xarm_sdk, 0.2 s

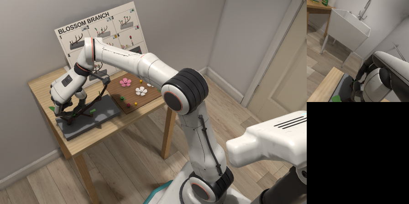R 647 83 113, 1 6 -100, 31 95 6, 0, tips 25 50 155, 27 77 157, 9 64 91, -14 60 82, -31 59 74. Base. Camera 44 412 997, 34 -52 -79, -80 -59 4
arm.set_servo_cartesian([647.3, 82.8, 113.5, 176.6, -0.8, 161.8])
arm.set_gripper_position(0)
arm.move_thumb(25.1, 50.0, 154.6)
arm.move_index(26.5, 77.2, 157.4)
arm.move_middle(9.5, 63.5, 91.3)
arm.move_ring(-14.3, 60.4, 81.5)
arm.move_little(-30.9, 58.7, 74.0)
base.move(0.0, 0.0, 0.0)

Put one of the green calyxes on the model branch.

arm.set_servo_cartesian([646.9, 82.9, 108.6, 176.6, -0.7, 161.8])
arm.move_thumb(26.0, 54.9, 152.5)
arm.move_index(27.1, 73.3, 155.5)
arm.move_middle(9.4, 63.5, 91.2)
arm.move_ring(-14.4, 60.7, 81.3)
arm.move_little(-30.4, 58.6, 73.9)
base.move(0.0, -0.1, 0.0)
